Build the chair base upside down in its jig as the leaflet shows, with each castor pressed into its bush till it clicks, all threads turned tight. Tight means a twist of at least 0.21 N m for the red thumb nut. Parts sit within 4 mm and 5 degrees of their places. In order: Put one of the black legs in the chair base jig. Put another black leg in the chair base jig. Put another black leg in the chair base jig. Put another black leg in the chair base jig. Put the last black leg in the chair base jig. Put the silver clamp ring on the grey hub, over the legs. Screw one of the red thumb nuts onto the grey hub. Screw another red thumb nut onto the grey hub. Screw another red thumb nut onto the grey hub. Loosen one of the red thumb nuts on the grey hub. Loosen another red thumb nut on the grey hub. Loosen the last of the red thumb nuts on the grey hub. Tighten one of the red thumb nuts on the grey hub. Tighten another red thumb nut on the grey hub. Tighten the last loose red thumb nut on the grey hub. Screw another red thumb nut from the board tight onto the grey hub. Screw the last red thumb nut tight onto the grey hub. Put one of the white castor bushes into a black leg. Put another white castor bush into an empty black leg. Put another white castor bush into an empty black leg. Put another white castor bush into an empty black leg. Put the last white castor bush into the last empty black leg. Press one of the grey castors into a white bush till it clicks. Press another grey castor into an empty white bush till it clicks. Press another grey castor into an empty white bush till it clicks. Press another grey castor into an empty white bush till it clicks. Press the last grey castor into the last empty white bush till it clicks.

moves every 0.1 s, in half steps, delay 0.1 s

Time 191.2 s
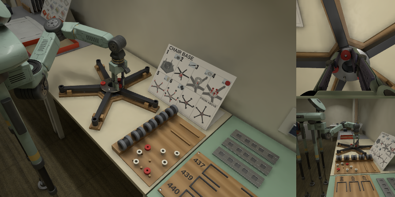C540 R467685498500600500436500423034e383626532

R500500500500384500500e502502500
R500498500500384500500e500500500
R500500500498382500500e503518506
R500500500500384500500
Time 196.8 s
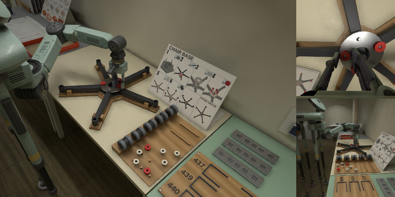C540 R467686498500600500407500537034e384631534

R500500500500382500500e496488496
R500500500500382498500
R500500500500382498500e498506502
R500498500500384500500e500498500
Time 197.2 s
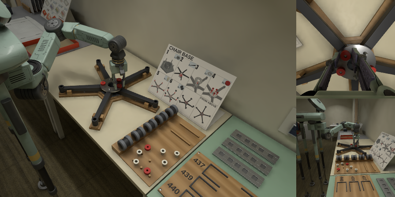C540 R467686498500600500411500455034e383626532

R500500500498384500500e502506502
R500500500500384500500e500500500
R500500500500384500500e498494498
R500500500500382500500e500500500
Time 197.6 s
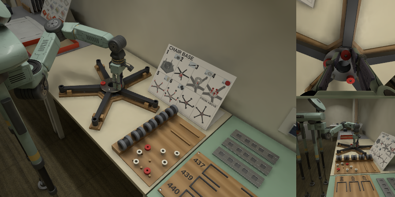C540 R467685498500600500472500404034e383626533

R500500500500380500500e498494498
R500500500500384500500e502506502
R500500500500384500500e500500500
R500500500500384500500e500504502
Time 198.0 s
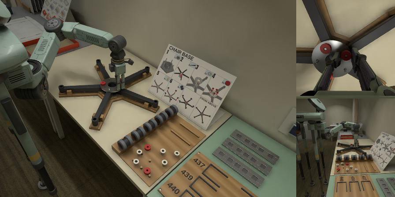C540 R467685498500600500553500416034e383626532

R500500500500382500500e500500500
R500500500500380500500e500496498
R500500500500384500500e500502500
R500500500500382500500
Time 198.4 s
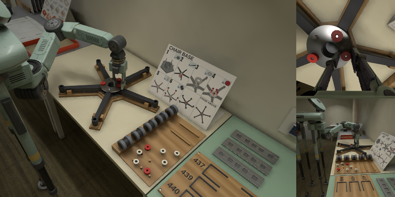C540 R467686498500600500598500483034e383626532

R500500500500390500466e500490496
R500500500500428500500
R500500500500484500500
R500500500500542500500e505522507
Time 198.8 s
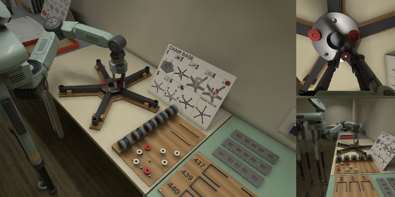C540 R467685498500600500590500543027e383624532

R500500500500588500500
R500500500500610500500
R500500500500616500500
R498502498500616500500
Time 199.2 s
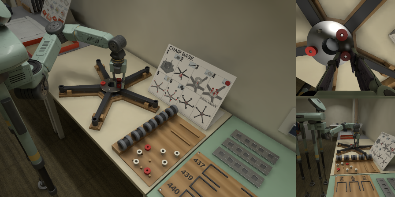C540 R467685498500600500599500487028e384630534

R498502500500620500500
R500502500500616500500e511536507
R498500498500616502500
R496500498500618500500e500508502
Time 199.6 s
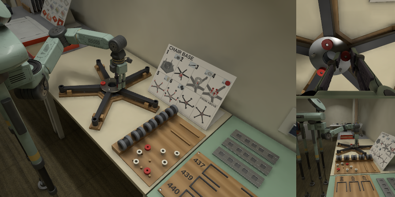C540 R467685498500600500559500419028e385636535

R498500500500616500500
R498500500500614500500
R496502500500616502500e498492498
R498502502500618500500
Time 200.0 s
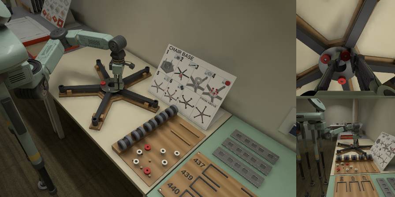C540 R467685498500600500483500401027e386640536

R500502500500620500500
R498500500500616502500e498496500
R496500502502616502500e498488498
R496500502502618500500
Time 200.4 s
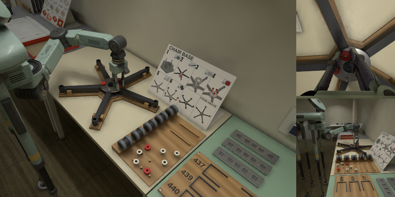C540 R467685498500600499417500445027e386639536

R498500500502618500500e500502500
R496500502500618502500e500492498
R498500504502616500500
R498500502500616500500e500500500
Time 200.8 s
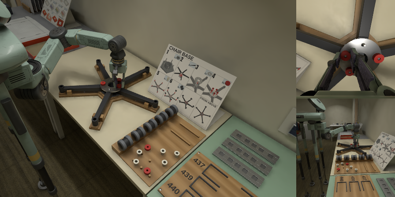C540 R467685498500600500402500522027e386638535

R496500500500618500500e498494498
R498500502502616502500
R500500504502616500500e500500500
R500502504500620500500e496496500
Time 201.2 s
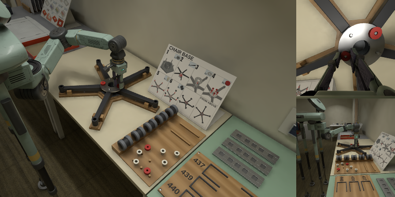C540 R467685498500600500448500585027e386639536

R496500502500612500500
R498500504502588500500
R500500502502558500500
R500500502502536500500
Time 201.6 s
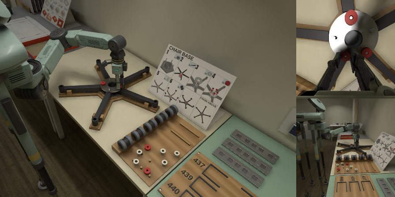C540 R467685498500600500512500599027e386640536

R500500502500524500500
hold
hold
hold
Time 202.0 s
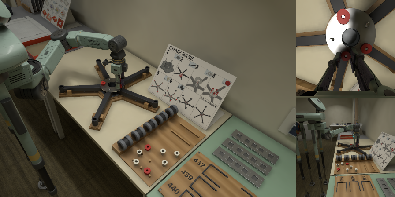C540 R467685498500600500527500596026e386642536

R498500502502454500510
R498500502500406500508
R498500502500384500500
R500500500500380500500
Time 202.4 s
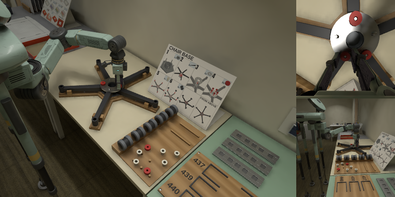C540 R467685498500600500497500600033e386639536

R500500500500384500500e493460491
R500500500500380500500
R500500500498384500500
R500500500498384500500
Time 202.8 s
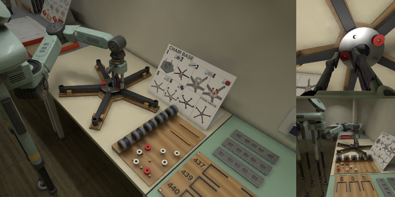C540 R466686498500600500416500555034e384631534

R500500500500382500500e495476493
R500500500500382500500e498490496
R500500500500382500500e498494498
R500500500500384500500e500504502
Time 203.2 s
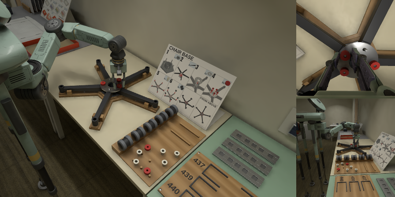C540 R467686498500600500403500475034e383626533

R500498500500384500500
R500500500500382500500e500506502
R500500500500382500500e500500500
R502502498500382500500e500504502
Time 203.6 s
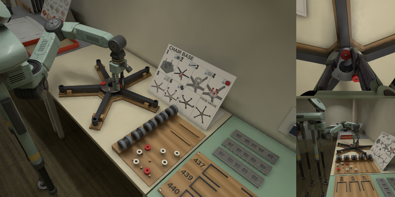C540 R467685498500600500453500412034e383626532

R500500500502382500500e500498500
R500500500500384500500e498496498
R500500500500380500500e500500500
R500500500500384500500e498494498
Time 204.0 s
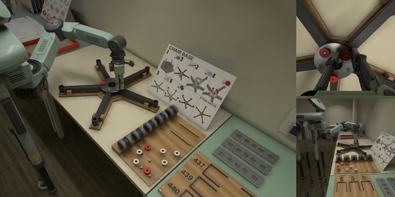C540 R467686498500600500535500406034e383626532

R500500500500384500500e500506502
R500500500500382500500e498498500
R500500500500382500500e500504502
R500498500500380500500e500498500
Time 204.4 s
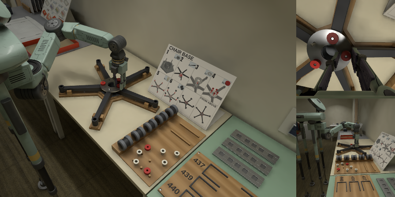C540 R467686498500600500588500452034e383626532

R500500500500382500500e500496498
R500500500500390500466e500506502
R500500500500430500500
R500500500500482500500
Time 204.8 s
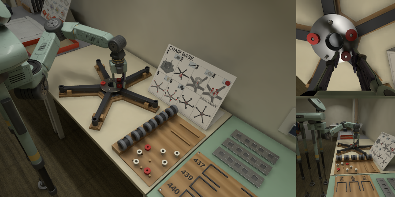C540 R467685498500600500592500539033e383626532

R500500500500542500500
R500500500500588500500
R500500502500610500500e507540511
R500500500500616500500
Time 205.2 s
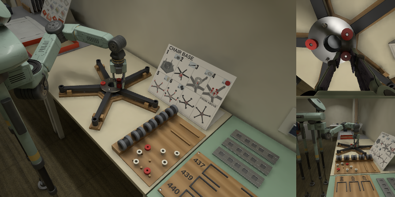C540 R467685498500600500600500505027e383629533

R498500498500616502500
R498500498500618500500
R500500502500618500500e509538507
R498500500500616500500e502518504
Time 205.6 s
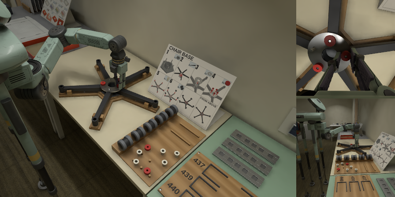C540 R467685498500600500573500432026e385636535

R496500500500616500500e498500500
R496500500500618500500
R498500500500618500500e500502500
R496500500500616502500e498490498
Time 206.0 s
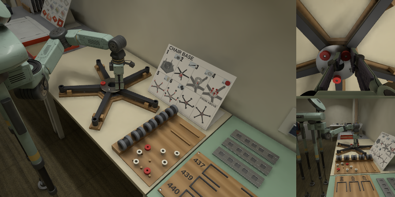C540 R467685498501600500502500400026e386639536

R496500502502618502500
R500500500500616500500e502500500
R498500500500616502500e498496500
R496500502500616502500
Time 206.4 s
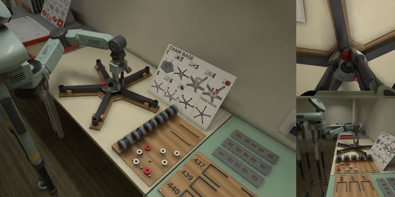C540 R467685498501600500429500429026e386639536

R496502504500618502500e498500500
R498502500500620500500e498494498
R496500500502616502500
R496500504502614502500e500500500
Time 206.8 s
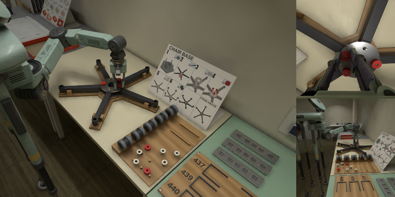C540 R467685497501600500400501503026e386638535

R498500504500616502500e502490498
R496500500500616502500
R496500502500618500500e500502500
R498500504502618500500e500494498
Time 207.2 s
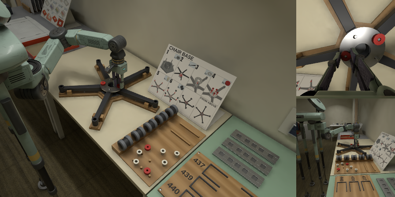C540 R467685497500600499432501573026e386639536

R500500504502618500500
R496500502502612502500
R498500504500588500500
R500500504502560500500
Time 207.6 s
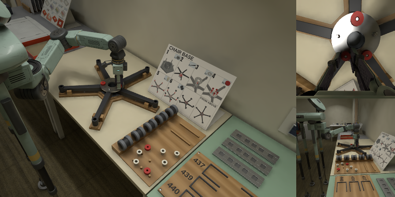C540 R466685498500600500504500600026e386640536

R500500502500534500500
R500500502500522500500
R500502502500514500500
hold
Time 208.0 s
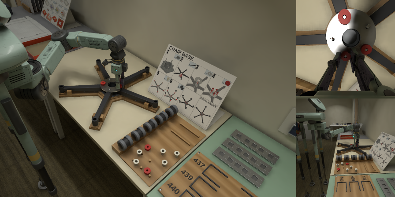C540 R467685498500600500523500597027e387643536

hold
R500500502502456500510
R500500502500406500507
R496500502500380502500
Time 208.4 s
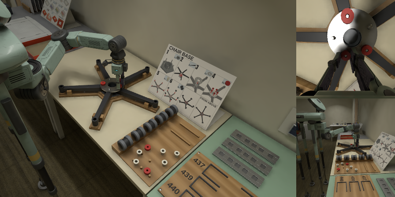C540 R467685498501600500508500600026e387642536

R496500500500376500500
R498500502500376500500e489458491
R498500502500376500500
R500500500500382500500
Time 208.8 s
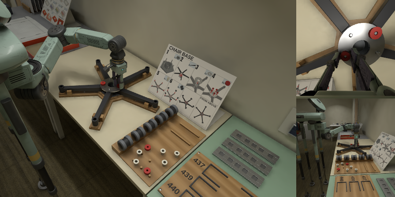C540 R467685498500600500430500572034e385635535

R500500500500382500500
R500500500500382500500
R500500500498382500500e495480494
R500500500500382500500e498492498
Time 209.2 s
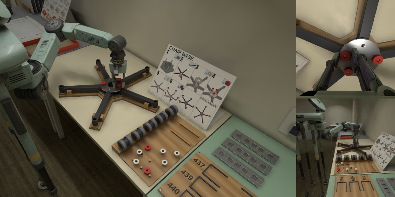C540 R467686498500600500400500506034e383627533

R500500500500382500500e498494498
R500500500500382500500e500502500
R500500500500384500500
R500500500500380500500e500504502
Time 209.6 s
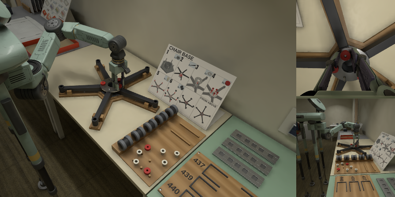C540 R467686498500600500436500424034e383626532

R500498500500380500500e500498500
R500500500500384498500e500508502
R500500500500384500500e500500500
R500500500500384500500e500510504
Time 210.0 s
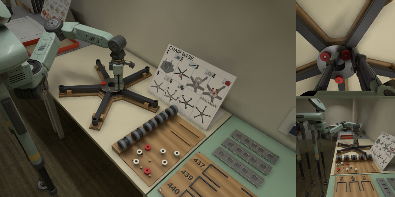C540 R467685498500600500514500401034e383626532

R500500500500382500500e502504502
R500502500500382500500e500496498
R500500500500380500500e500500500
R500500500500384500500e500494498
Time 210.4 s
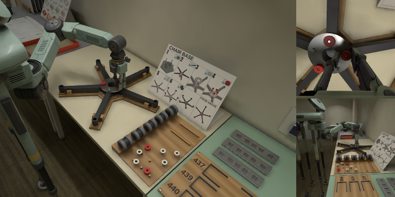C540 R467686498500600500577500436034e383626532

R500500500500382500500e502504502
R500500500500384500500e500496498
R500500500500388500466
R500500500500432500500
